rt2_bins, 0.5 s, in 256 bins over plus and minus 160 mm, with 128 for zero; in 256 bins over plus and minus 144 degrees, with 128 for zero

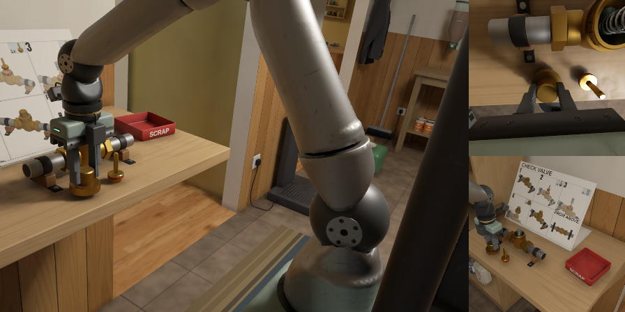R 536 90 924, 0 0 -100, 4 -100 0, 35. Camera -68 549 1297, 47 -80 -38, -83 -54 12

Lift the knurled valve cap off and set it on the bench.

0 128 128 118 128 128 128 124
